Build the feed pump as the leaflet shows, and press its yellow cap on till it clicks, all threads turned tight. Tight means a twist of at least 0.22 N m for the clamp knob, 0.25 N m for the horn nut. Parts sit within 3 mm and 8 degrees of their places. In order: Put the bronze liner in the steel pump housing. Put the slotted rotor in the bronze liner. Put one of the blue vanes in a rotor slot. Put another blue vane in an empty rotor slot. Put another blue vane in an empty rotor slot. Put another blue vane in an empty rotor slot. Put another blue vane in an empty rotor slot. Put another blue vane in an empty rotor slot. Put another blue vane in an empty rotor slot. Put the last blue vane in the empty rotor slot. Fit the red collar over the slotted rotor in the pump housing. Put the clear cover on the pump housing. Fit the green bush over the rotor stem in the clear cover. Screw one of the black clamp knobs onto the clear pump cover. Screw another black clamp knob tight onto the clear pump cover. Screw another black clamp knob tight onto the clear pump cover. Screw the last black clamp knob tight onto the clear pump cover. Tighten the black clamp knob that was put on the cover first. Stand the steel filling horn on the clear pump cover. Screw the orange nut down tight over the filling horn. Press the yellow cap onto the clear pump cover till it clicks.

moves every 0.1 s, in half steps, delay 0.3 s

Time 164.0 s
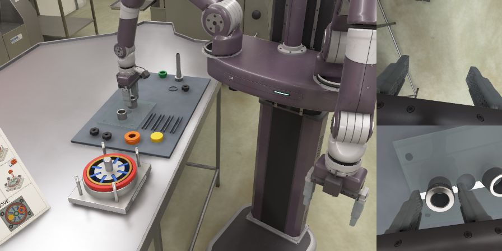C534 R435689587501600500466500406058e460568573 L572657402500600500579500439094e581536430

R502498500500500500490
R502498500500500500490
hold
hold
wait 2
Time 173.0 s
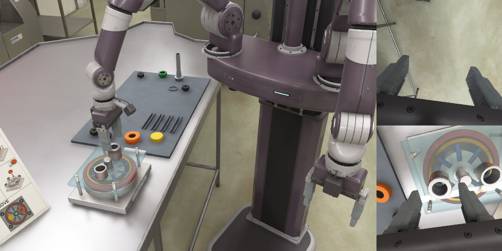C534 R435665487500600500468500405062e468550507 L572657401500600500579500439094e581536430

R498514609500514500500
R498514609502516500500
R498514609502518500500
R498512609502520500500
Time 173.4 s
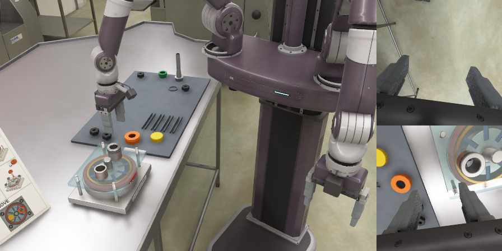C534 R435663506500600499461499408062e467545519 L572657402500600501579500439094e581536430

R500512609502520500500
R502512609502520500500
R506512610502520500500
R510512608502522500500
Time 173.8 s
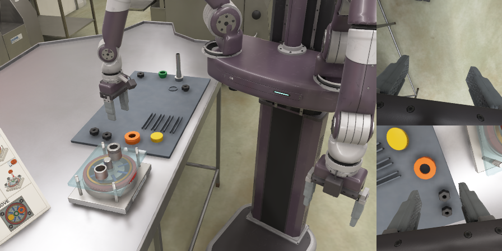C534 R434666529500600499449499414062e464546533 L572657401500600501579500439094e581536430

R518512607502522500500
R526512608502520500500
R533512605502520500500
R537512604502522500500
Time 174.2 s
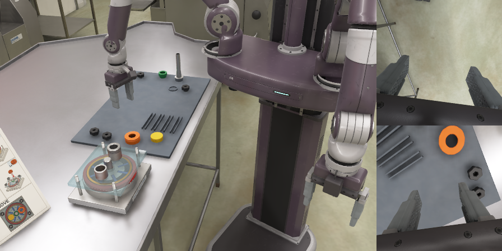C534 R434669552500600499437499423062e463548549 L572657402500600500579500439094e581536430

R544512598502520500500
R550514597502520500500
R552514597502518498500
R552512599502518498500
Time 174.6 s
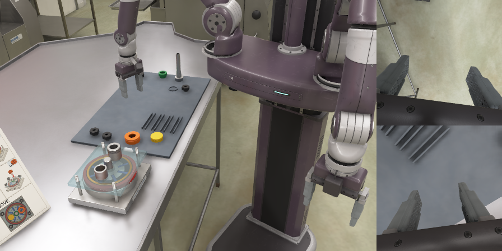C534 R441672575500600499425499434062e466551564 L572657402500600500579500439094e581537430

R544512598502516500500
R535514601502514500500
R531514605502512498500
R525514606502510498500
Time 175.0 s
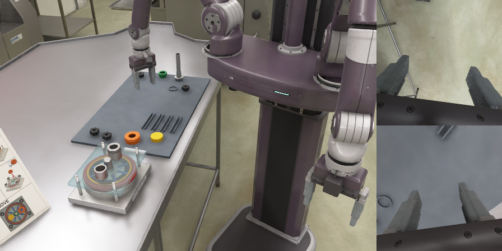C534 R451675596500600498417499445062e473554579 L572657402500600500579500439094e581537430

R521514606502508500500
R520512607502506500500
R521512606504504501500
R521512606504504501500
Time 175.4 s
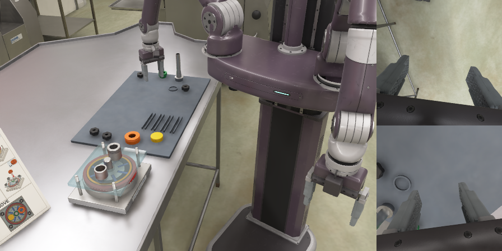C534 R457678618500600498412499452062e479560592 L572657402500600500579500439094e581537430

R519512601
R518512593
R515510572
R510506550
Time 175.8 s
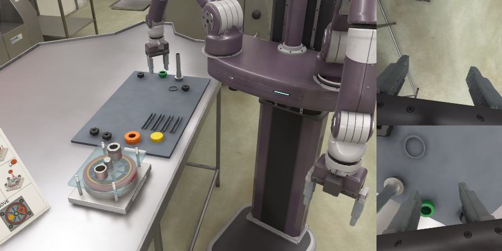C534 R461681641500600499410499456062e485570603 L572657402500600500579500439094e581537430

R505502525
hold
R502498500
hold
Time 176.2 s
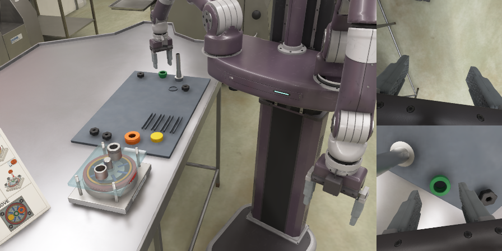C534 R464683657500600499410499456062e488582609 L572657402500600500579500439094e581537430

R500500498500500500496
R497510496
R495524493
R497534494
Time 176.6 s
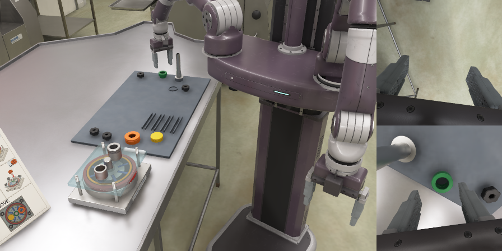C534 R465684658500600500410500456062e488583610 L572657402500600500579500439094e581537430

R497538496
R498536498
R500528498
R502514498
